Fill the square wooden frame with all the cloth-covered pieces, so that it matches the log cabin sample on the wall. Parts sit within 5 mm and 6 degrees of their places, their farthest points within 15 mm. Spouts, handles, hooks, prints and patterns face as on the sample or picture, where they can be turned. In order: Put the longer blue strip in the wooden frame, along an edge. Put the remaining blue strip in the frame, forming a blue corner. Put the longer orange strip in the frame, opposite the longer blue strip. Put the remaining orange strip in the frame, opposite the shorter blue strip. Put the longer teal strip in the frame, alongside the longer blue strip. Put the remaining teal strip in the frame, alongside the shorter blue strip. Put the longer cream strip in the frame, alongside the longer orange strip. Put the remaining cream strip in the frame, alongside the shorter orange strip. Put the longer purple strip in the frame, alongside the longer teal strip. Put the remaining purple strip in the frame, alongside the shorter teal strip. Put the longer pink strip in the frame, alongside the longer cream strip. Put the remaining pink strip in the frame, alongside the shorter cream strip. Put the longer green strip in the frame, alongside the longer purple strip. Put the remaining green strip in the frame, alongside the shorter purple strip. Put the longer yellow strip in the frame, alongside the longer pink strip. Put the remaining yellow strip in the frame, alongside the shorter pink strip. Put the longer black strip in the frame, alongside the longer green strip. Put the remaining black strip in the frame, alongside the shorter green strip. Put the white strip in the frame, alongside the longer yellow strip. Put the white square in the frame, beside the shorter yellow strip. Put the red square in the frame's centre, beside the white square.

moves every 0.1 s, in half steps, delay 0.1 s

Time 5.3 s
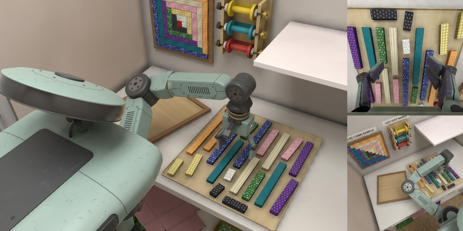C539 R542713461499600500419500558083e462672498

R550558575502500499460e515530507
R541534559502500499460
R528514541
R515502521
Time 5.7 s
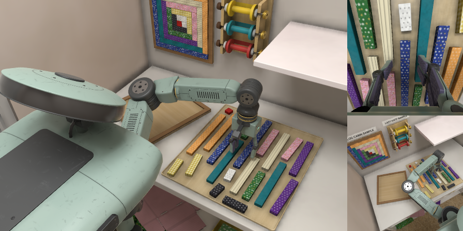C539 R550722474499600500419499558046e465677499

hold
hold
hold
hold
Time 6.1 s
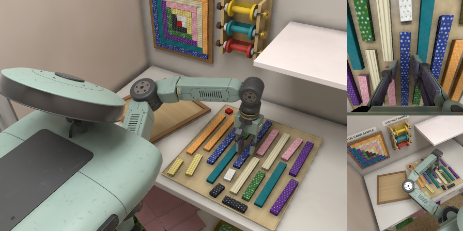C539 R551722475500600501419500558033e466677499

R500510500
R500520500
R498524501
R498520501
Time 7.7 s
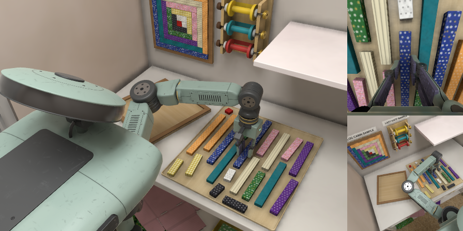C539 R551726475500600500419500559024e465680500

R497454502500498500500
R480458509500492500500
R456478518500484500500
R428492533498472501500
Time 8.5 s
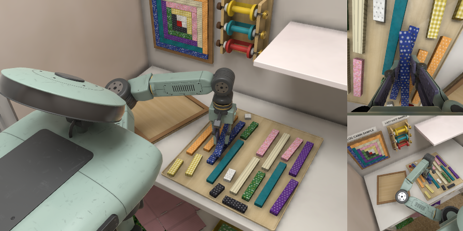C539 R524718487501600499404501526024e436676499

R377496554499454503500e374494466
R375498555499452503500e372470445
R378498555498452501500e379474438
R379500554500454500500
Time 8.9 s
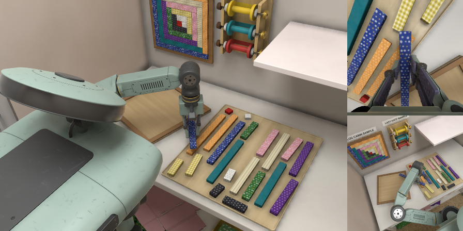C539 R498717498501600499400501492024e409673489

R378500555498454501500
R378500555499454503500
R379500554501454502500
R390504549501458502500
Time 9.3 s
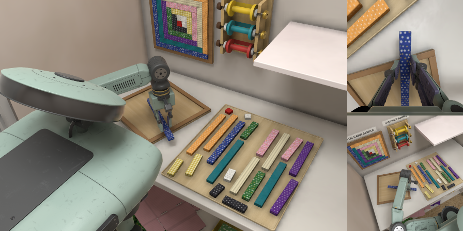C539 R469718511501600499410501456024e390676476

R401508544500462500500
R430514532498472501500
R454518522501482502500
R478512510501492502500
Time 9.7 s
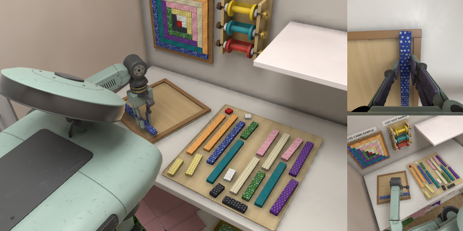C539 R456720517502600498420500440024e382679469

R492504503
R500500500
hold
R502502499
R500510500
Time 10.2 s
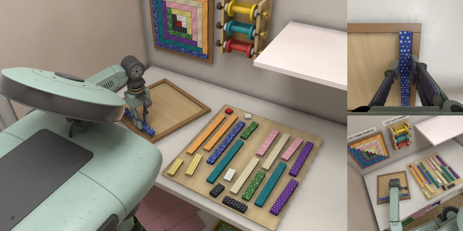C539 R455721517502600498420500440024e382679468

R499518498
R496514501
R493508505
R495508503502498503500
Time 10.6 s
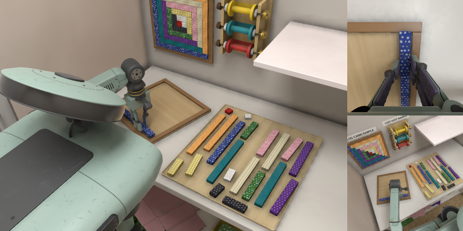C539 R454724518502600498420500440024e381681468

R497512499505498504500
R495510496
R494504495
hold
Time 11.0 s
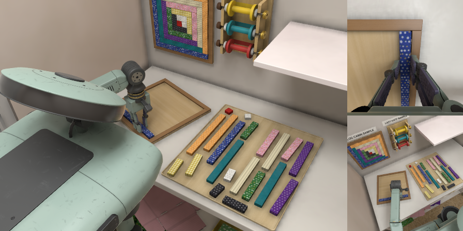C539 R454725517500600501420500440024e380681467

hold
R499500498498500501510
hold
hold
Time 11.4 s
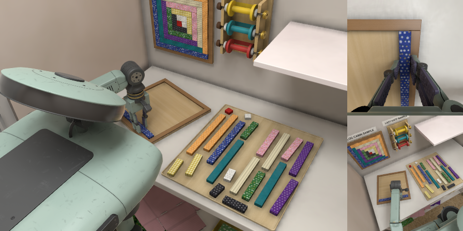C539 R453726517500600500420500440034e380681467

hold
hold
hold
R500484500
R504468499500498500500
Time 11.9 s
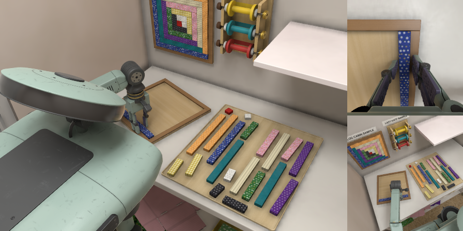C539 R453724517500600500420500440034e380681467

R519466492500486500500e511468502
R539472483500472500500
R567480470500454500500
R590488462500438500500
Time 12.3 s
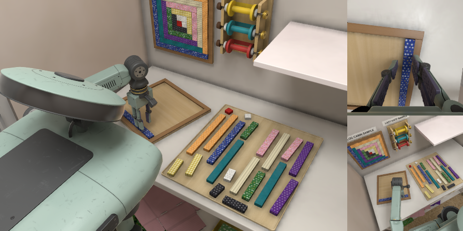C539 R462718513500600500434500425034e385673469

R605494454500428500500
R611498453499422498500e565466545
R612500451499420498500e571498560
R614502450501420497500e581514568
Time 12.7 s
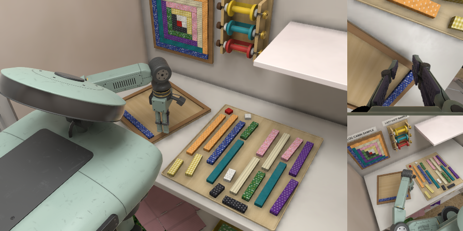C539 R485717503500600500483500401034e398666479

R612502451502420499500e587502559
R612500451500420500500e596498555
R614500450499420498500e605508554
R611502453501420497500e606506544
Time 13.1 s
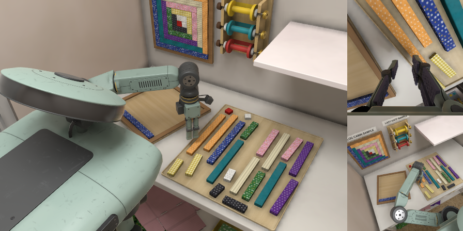C539 R509718493499600500540500408034e419666491

R601506457501426497500e602508534
R588510461499436498500e588500522
R569516469499450498500e570498513
R545518481502468499500e546508510
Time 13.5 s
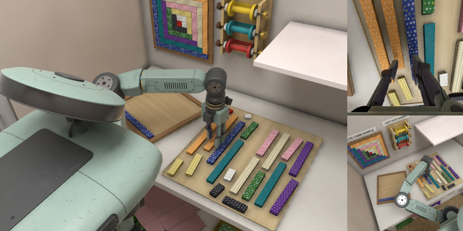C539 R527720485499600500577500436034e438666496

R520512491502484499500e520514508
R506506498
hold
hold
hold
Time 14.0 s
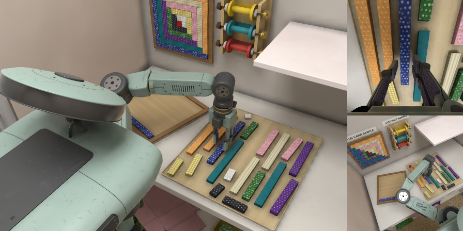C539 R530721483500600500581500441034e441668497

R500510500
R500522500
R500528500
R499524498
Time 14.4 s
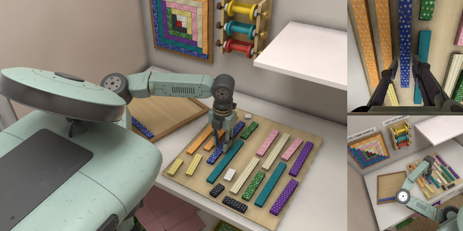C539 R530725483500600500581500441034e441670498

hold
R498504501
hold
R500500500500500500480
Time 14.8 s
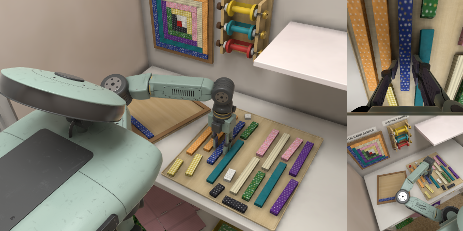C539 R530727483500600500581500441034e441670498

hold
hold
hold
hold
